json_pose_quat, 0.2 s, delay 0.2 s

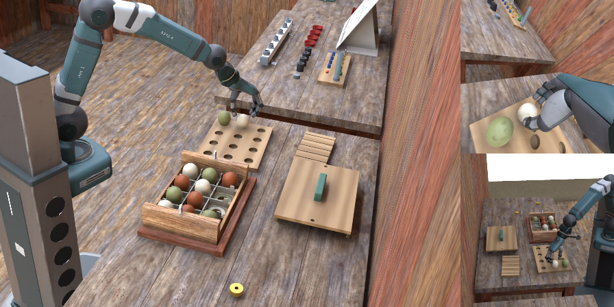R 521 -302 71, 2 3 -100, 80 -61 0, 44, tips 15 18 125, 22 76 126, 4 77 126. Base. Camera -700 -1158 858, 68 50 -54, 62 -78 6
{"arm": {"position": [0.521, -0.302, 0.071], "rotation": [0.008, -0.896, -0.444, -0.014], "gripper": 0.044, "thumb": [0.015, 0.018, 0.125], "index": [0.022, 0.076, 0.126], "middle": [0.004, 0.077, 0.126]}, "base": [0.000, 0.000, 0.000]}

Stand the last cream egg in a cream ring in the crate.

{"arm": {"position": [0.520, -0.302, 0.053], "thumb": [0.015, 0.017, 0.125]}}
